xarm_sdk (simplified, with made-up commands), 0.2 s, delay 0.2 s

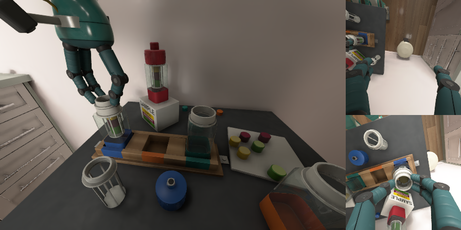R 407 159 158, -1 4 -100, 32 95 4, 31, tips 0 -25 146, 12 23 147, -12 23 147. L 439 421 317, 1 0 -100, -1 100 0, 126, tips 0 75 145, 12 -74 147, -12 -74 147. Base. Head 4 33. Camera 197 6 254, 84 5 -55, 6 -100 0
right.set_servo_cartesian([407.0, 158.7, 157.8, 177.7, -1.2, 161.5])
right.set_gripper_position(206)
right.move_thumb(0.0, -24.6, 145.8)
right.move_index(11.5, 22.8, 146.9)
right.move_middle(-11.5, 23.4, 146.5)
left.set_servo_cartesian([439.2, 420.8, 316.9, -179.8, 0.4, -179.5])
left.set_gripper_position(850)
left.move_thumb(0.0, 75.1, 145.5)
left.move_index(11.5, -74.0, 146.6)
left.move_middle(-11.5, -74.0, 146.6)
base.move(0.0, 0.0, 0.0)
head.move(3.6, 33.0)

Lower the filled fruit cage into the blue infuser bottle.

right.set_servo_cartesian([407.1, 158.7, 158.3, 177.7, -1.2, 161.5])
right.set_gripper_position(263)
right.move_thumb(0.0, -29.3, 145.9)
right.move_index(11.5, 28.2, 147.0)
right.move_middle(-11.5, 28.8, 146.6)
left.set_servo_cartesian([439.4, 420.6, 316.7, -179.8, 0.4, -179.5])
base.move(-0.2, 0.1, 0.0)
